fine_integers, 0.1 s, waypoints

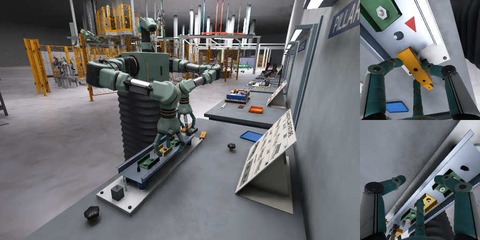R 542 -352 135, 0 1 -100, -96 -28 0, 69, tips 0 -42 147, 37 21 147, -37 21 146. L 388 -38 102, 7 1 -100, -98 -17 -7, 50, tips 0 12 145, 33 -29 147, -33 -29 147. Base. Camera 980 -823 492, -59 73 -33, 78 63 1
54225,-35218,13473,-25159,18769,85,6867,0,-4230,14656,3658,2112,14672,-3666,2144,14633,38811,-3815,10199,-23658,19820,-687,5038,0,1168,14495,3323,-2867,14681,-3315,-2894,14691,0,0,0

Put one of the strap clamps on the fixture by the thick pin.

54231,-35209,13473,-25162,18770,82,6801,0,-4266,14649,3666,2141,14664,-3672,2157,14626,38811,-3730,9051,-23648,19800,-701,3555,0,-339,13676,3336,-1941,14627,-3239,-1857,14671,19,11,13
